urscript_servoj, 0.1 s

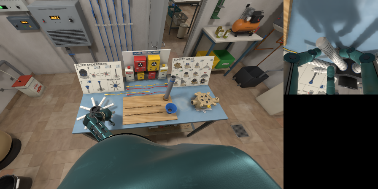R joints -23 15 79 -46 -91 -48, 545 75 920, 52 -2 -85, 15 99 7, 47, tips 0 -33 153, 26 15 152, -27 16 153. Torso joints 827. Base. Head -26 55. Camera 95 -31 1711, 52 -25 -82, -44 -90 0
servoj([-0.4012, 0.2584, 1.3716, -0.8027, -1.5848, -0.8302])
rq_move(174)
set_thumb([0.000, -0.033, 0.153])
set_index([0.026, 0.015, 0.152])
set_middle([-0.027, 0.016, 0.153])
set_torso([0.827])
set_base([0.000, 0.000, 0.0000])
set_head([-0.4514, 0.9602])

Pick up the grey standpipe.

servoj([-0.4114, 0.2375, 1.4391, -0.8041, -1.6241, -0.8566])
rq_move(178)
set_thumb([0.000, -0.031, 0.152])
set_index([0.027, 0.016, 0.152])
set_middle([-0.026, 0.015, 0.152])
set_base([0.000, 0.000, 0.0001])
